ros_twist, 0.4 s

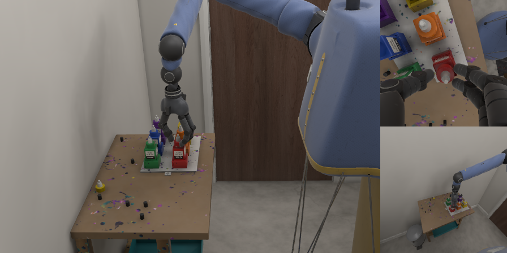R 619 -148 125, -1 0 -100, -90 43 1, 34, tips 0 -29 177, 15 28 178, -15 27 178. Base. Camera 412 1325 946, 9 -88 -46, -100 -7 -6

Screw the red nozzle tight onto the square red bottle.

twist: {linear: {x: 0.000, y: 0.006, z: -0.001}, angular: {x: 0.00, y: -0.02, z: 1.80}}
gripper: {position: 0.036}
thumb: {thumb_x: 0.000, thumb_y: 0.000, thumb_z: 0.000}
index: {index_x: 0.000, index_y: 0.000, index_z: 0.000}
middle: {middle_x: 0.000, middle_y: 0.002, middle_z: 0.003}
cmd_vel: {linear: {x: 0.000, y: 0.000}, angular: {z: 0.000}}
